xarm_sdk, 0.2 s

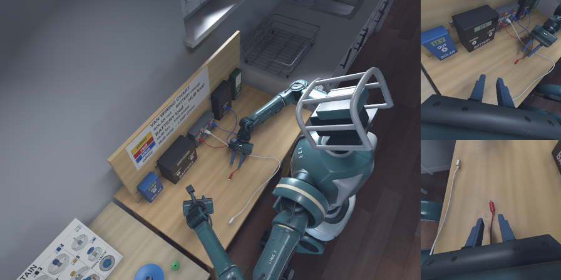R 410 21 57, -10 63 -77, 99 16 1, 32. L 394 323 218, 45 -50 -74, -76 -66 -1, 25. Base. Camera 6 647 1314, 39 -44 -81, -81 -58 -7
right.set_servo_cartesian([409.9, 20.9, 57.3, 179.6, -39.7, 99.7])
right.set_gripper_position(244)
left.set_servo_cartesian([394.2, 323.0, 217.5, -179.1, -42.2, -49.7])
left.set_gripper_position(192)
base.move(0.0, 0.0, 0.0)

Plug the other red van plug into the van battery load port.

right.set_servo_cartesian([408.9, 51.0, 45.3, 179.6, -39.7, 99.7])
left.set_servo_cartesian([394.3, 323.3, 217.3, -179.2, -42.3, -49.6])
